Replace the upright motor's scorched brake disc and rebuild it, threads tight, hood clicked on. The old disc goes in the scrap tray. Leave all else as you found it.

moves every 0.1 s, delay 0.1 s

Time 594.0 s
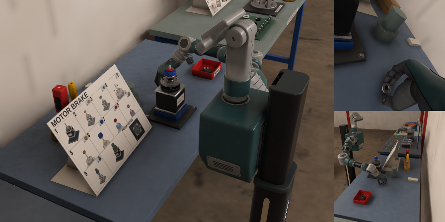C535 R497759666500600500402500479024t515527624i524566625m506567625r490541566l479540560e580703619

Rt500499500i499500500m500496500
Ri500501500m500496500
Rt500499500m500496501
Rt500502500i500499500m500501500
Rt500508499i499496499m500499499r500500499l500500499
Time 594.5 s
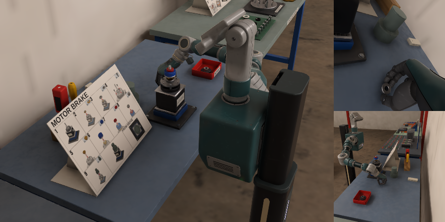C535 R497759666500600500402500479022t515526625i524565626m506561626r490541566l479540560e580702619

Rt500509498i499495499m500498498r500500497l500500497
Rl501500497
Rt501508498i500495499m500496499r500500497
R500497498t501511497i499493498m500495498r500500497l501501498
R500488498l500500498
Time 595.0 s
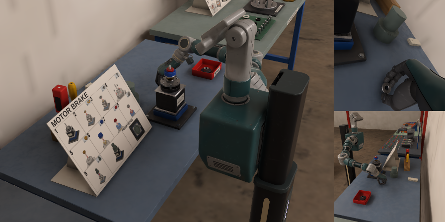C535 R497759666500600500402500479019t515529624i524564626m506562625r490540563l479540556e580703619

R501477497500499500500t502512497i499492498m500494498r500500497l500500498
R502465491500496500500t502513497r500500497l500500498
R502456483500493500500l500501498
R502452475500489500500t501514496r500501497l500501498
R503454469500487500500l500501498
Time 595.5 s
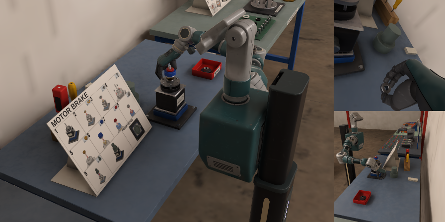C535 R497743662500600500404500472018t515529624i524564626m507561625r490540559l479541553e582698620

R503455467500486500500t502516495i498491497m499494497
R503455467500485500500t502517495i498490497m499493497r499501499l500501499
R503455467500485500500
R503455467500485500500r499501499
R503455467500485500500r500501499e491492503
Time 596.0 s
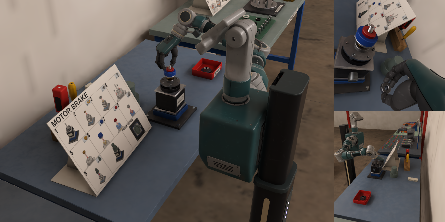C535 R499720645500600501415500448018t515529624i524564626m506561625r490542556l478542551e585693620

R502456466499485500500e489492503
R502458465499485499500
R503463463500484499500
R503476462500483500500
R503489464500484500500
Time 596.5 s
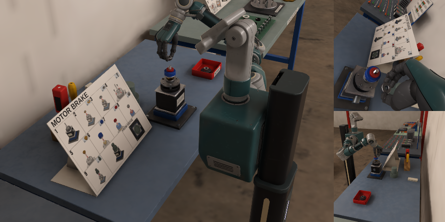C535 R500698627500600501433501426018t515529624i524564626m506561625r490543556l478542551e579690621

R503499471500487500500
R502502480499491500500
R501502489
R500500496500499500500
hold
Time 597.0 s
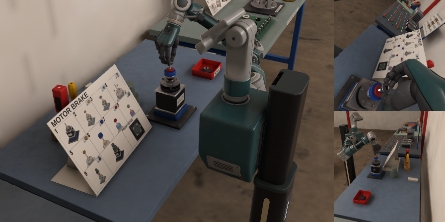C535 R500698617500600500446500416018t515529624i524564626m506561625r490543556l478542551e578690621

hold
R500500498
R499501498
R499503498
R499504498
R499504499
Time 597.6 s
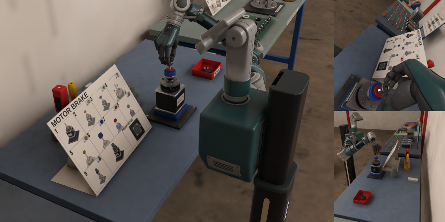C535 R500699617500600500446500416018t515529624i524564626m506561625r490543556l478542551e577690621

R500504499
R500504498
R500499499
R500499499
hold
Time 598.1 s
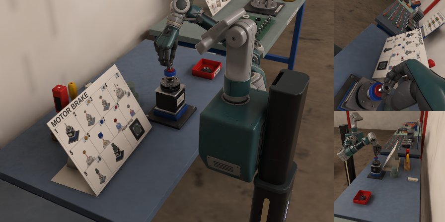C535 R500700617500600500446500416018t515530624i524564625m506561625r490543556l478542551e578691621

R501500498
hold
hold
hold
R501498498
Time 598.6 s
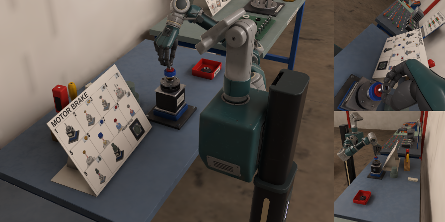C535 R500700617500600500446500416018t515529624i524564625m506561625r490543556l478542551e578691621

R501497498
hold
R502498498
hold
hold
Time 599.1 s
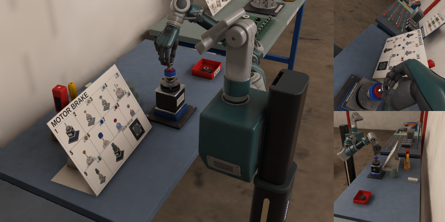C535 R500699616500600500446500416018t515530624i524564626m506561625r490543556l478542551e578691621

hold
R500500499
R500501499
R500503499
R500503499
R501503499
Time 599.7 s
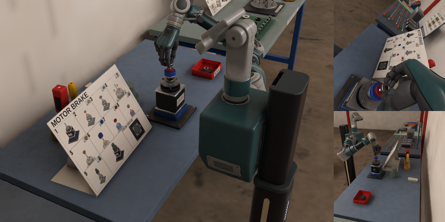C535 R500700617500600500446500416018t515529624i524564626m506561625r490543556l478542551e578691621

R501503498
R500503498
R500503499
R500503499
Ri499489496m500495498
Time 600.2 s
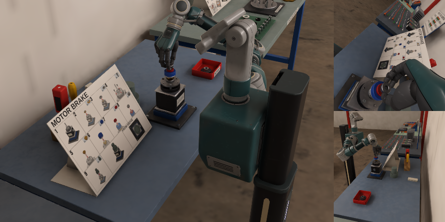C535 R500702617500600500446500416018t515529624i524564626m506561625r490543556l478542551e579691621

hold
hold
R500500498500521499500
R500500498500543500500
R501500498500552501500
R501500498500553501500
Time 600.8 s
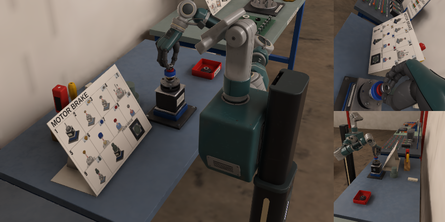C535 R500702617500600500418501443017t513529624i525563625m506560624r490543556l478542551e587689620

R500500498499553500500
R499500497499549501500t506517495
R499500497500532501500
hold
hold
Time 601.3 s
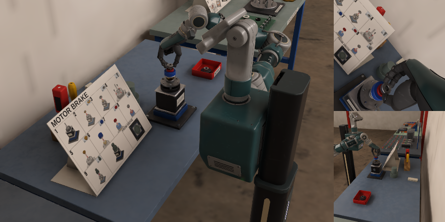C535 R501702617500600500401500514017t513529624i525562625m506560625r490543556l478542551e601683615

hold
R500499498500500500500t508518495
hold
hold
hold
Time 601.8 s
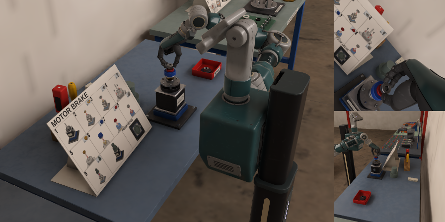C535 R501702617500600500401500515017t514529624i525562625m506560624r490543556l478542551e601683614

R499500497t504511497i498494498m500497499
R498500496500499500500t500502500i500499500m500499500
Rt500499500i500501500m500501500
R499500497500497500500t500499500i501502500m500502500
R499500498500484500500t501499500i500503500m500503500
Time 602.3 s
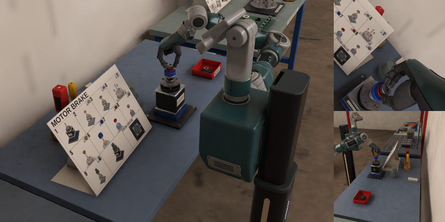C535 R500702617500600500401500514021t513526625i525563625m506561625r490543556l478542551e601683615

R500500498500469500500t501499500i500503500m500503500
R500500499500462500500t502495499i500507500m500509500r500499502l500499502
R500499499501461500500t501488499i500513500m500514500r500499504
R500499499501460500500t501484500i499517501m500518501r500497505l501498505
R500499499500460500500i499514500m500514500r500499506l500499503
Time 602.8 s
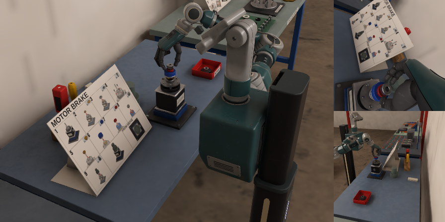C535 R500703617500600500409500458042t515517624i525574625m506574625r490541559l478541553e595686617

R501499499500460500500t500494500m500509500
R501499498501463500500i500503500r500501503l501498503
R501499498501477500500r500500502l501499503
Rr500500502
R501499499500499499500l500500502
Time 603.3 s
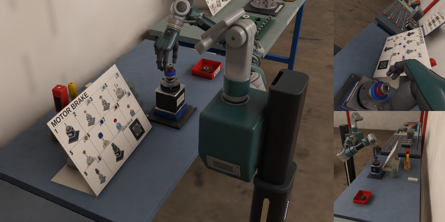C535 R500702617500600500446500416062t515509624i524586625m506585625r490540565l479539558e579693621

Rr500500501
R499500499500500500500l500500501
R500500498
hold
R500499497
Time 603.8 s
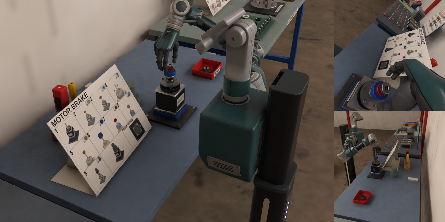C535 R500703617500600500447500415062t515508624i524586625m506585625r490540566l478539560e578693621

R495500490
R492500481
R495500478
R501500479e508498499
R501500481e507498499
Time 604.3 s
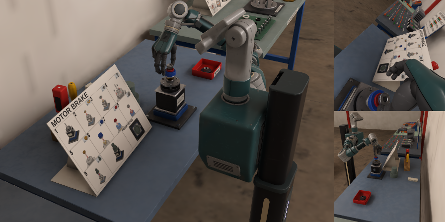C535 R498703610500600500446500416068t513502624i524586625m506585625r490540566l478539560e577693621

R497499482t502508501e501499500
R490499487t500510501
R487499492t498512500
R486500499t495511500
R487500505t491508499
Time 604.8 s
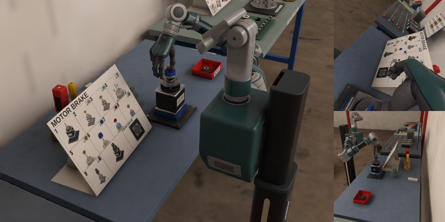C535 R495702604500600500446500416061t522509625i524586625m506585625r490540566l478539560e576693621

R491500511t491503500
R498500512t494499500
R505499511t498495500
R509499508t500493500
R512499504t503491500
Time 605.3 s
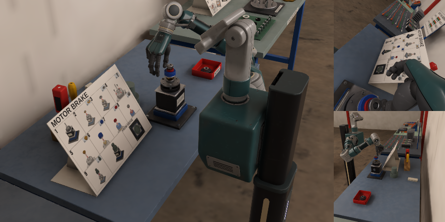C535 R492703610500600500447500415054t510517624i524586625m506585625r490540566l478539560e572694622

R514500500t506490500
R514500493t508492501
R511500487t511496501
R505499484t513501501
R497499484t510506501
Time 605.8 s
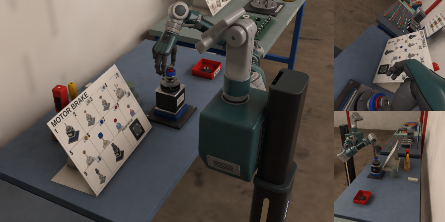C535 R499703609500600500447500415071t514500624i524586625m506585625r490540566l478539560e578693621

R491500488t504508501
R488500493t500508500
R487500499t496507500
R488500504t493505500
R492500509t491501500
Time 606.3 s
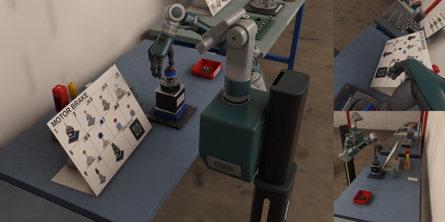C535 R494703605500600500446500416059t525512624i524586625m506585625r490540566l478539560e574694622

R497501513t489498500
R504501513t489494500
R509500511t492490500
R514500506t496487500
R515500500t501487500
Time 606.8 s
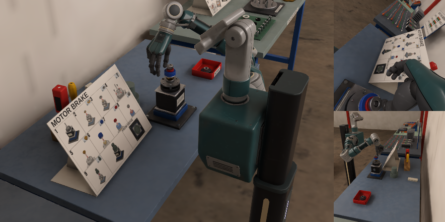C535 R493703610500600500447500415055t508515624i524586625m506585625r490540566l478539560e572694622

R514500493t506489500
R511500488t510494501
R505499485t512500501
R498499484t512504501
R492500486t508508501
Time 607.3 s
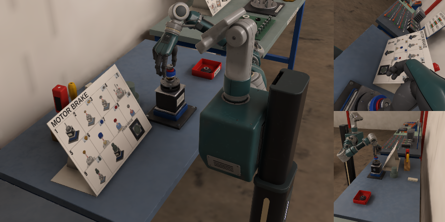C535 R498703607500600500446500416073t515498624i524586625m506585625r490540566l478539560e578693621

R487500491t502510500
R486500498t497510500
R488500505t493509500
R492500510t491507500
R496501513t489501500
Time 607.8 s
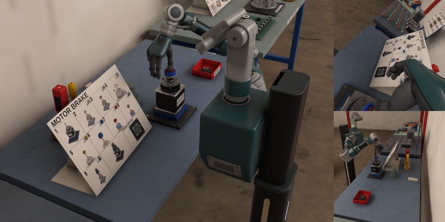C535 R493703605500600500446500416057t525513624i524586625m506585625r490540566l478539560e573695622

R503501513t488496500
R509501511t489491501
R514501506t493488501
R516500500t499487501
R514500494t505489500
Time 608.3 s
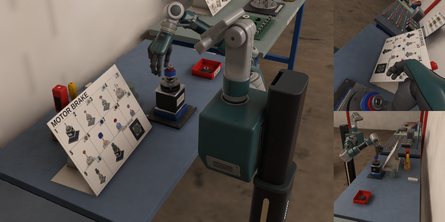C535 R495703611500600500447500415057t505513624i524586625m506585625r490540566l478539560e573694622

R511500488t510493501
R505500485t513499501
R499499483t513504501e502498500
R492499486t510509501e494498501
R487499491t504511500
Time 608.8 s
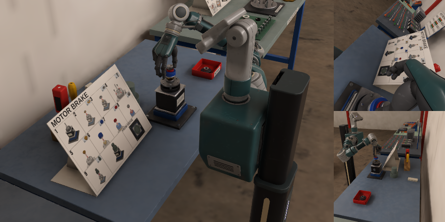C535 R498703606500600500446500416072t519499624i524586625m506585625r490540566l478539560e578693621

R486500498t499511500
R487501504t494510500
R491501510t492508501
R495501513t484506501
R500501514t482502501
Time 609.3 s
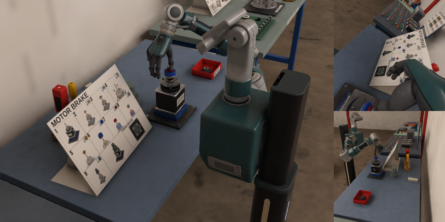C535 R493703606501600500445500416057t533513623i524586625m506585625r490540566l478539560e573694622

R504501513t478497501
R508502510t473492500
R510502505t473485500
R509502500t471480500
R507502496t471475499
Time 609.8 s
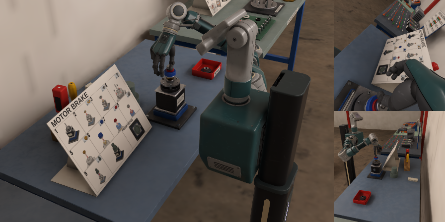C535 R497703608500600500446500416043t524527623i524586625m506585625r490540566l478539560e576693621

R502502493t473472498
R497502492t476470496
R491502494t479470495
R486502498t481472494
R484502504t482476493
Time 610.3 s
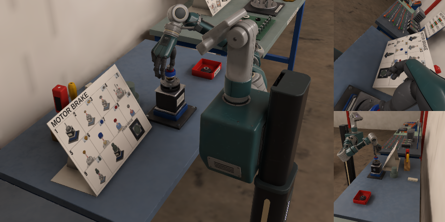C535 R497703603500600500446500416060t513511625i524586625m506585625r490540566l478539560e578693621

R484502510t480479493
R487502516t477482492
R491502521t474484493
R498502525t471485493
R504503526t471484493
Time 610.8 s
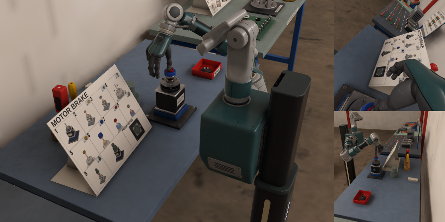C535 R492703606500600499445500417056t524515625i524586625m506585625r490540566l478539560e572695622

R510501523t482482494
R513493510t509504502
R512490499t516510505
R510492495t515509504
R505496497
